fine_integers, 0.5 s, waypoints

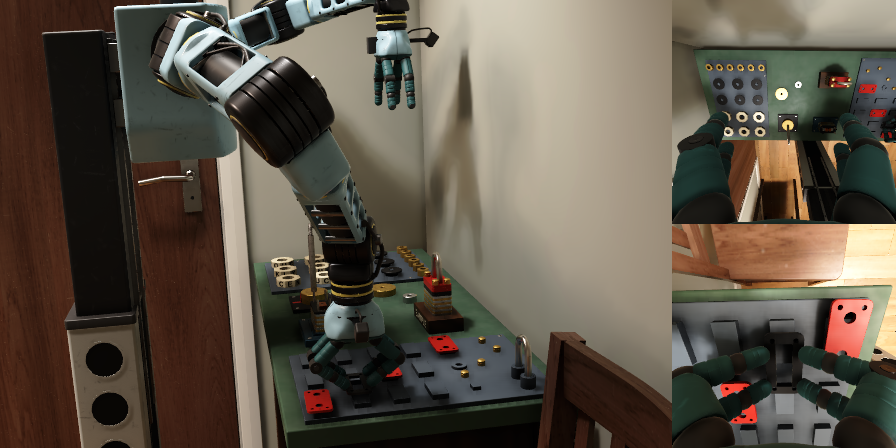R 265 -278 820, 0 0 -100, -100 2 0, 24, tips 19 -20 109, 19 20 109, -19 20 109, -19 -20 109. L 441 214 1193, 0 0 -100, 0 -100 0, 112, tips 19 66 131, 19 -66 131, -19 -66 131, -19 66 131. Base. Camera 99 -1387 1305, 13 97 -21, 99 -14 -5
26542,-27794,81962,22028,-22389,-56,2379,1856,-1973,10869,1857,2026,10895,-1857,2015,10898,-1857,-1984,10874,44141,21421,119306,-31412,-7,29,11170,1859,6610,13104,1857,-6606,13105,-1857,-6606,13105,-1857,6614,13101,0,0,0

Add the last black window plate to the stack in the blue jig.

26077,-14800,85561,22102,-22355,-72,886,1856,-1380,10576,1857,1172,10435,-1857,1161,10438,-1857,-1191,10378,44162,21511,119281,-31421,-6,7,11170,1859,6611,13104,1857,-6606,13105,-1857,-6606,13105,-1857,6614,13101,2,1,0
